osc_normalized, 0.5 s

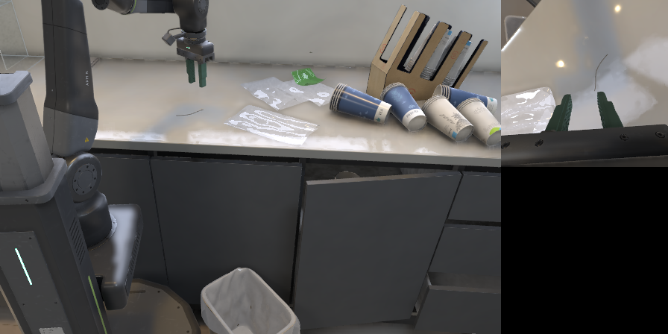R 434 -293 918, 0 0 -100, 71 71 0, 36. Camera -759 -367 1422, 82 -6 -57, -7 -100 1

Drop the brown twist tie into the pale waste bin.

[0.080, 0.146, -0.362, -0.002, -0.004, -0.407, 0.34]
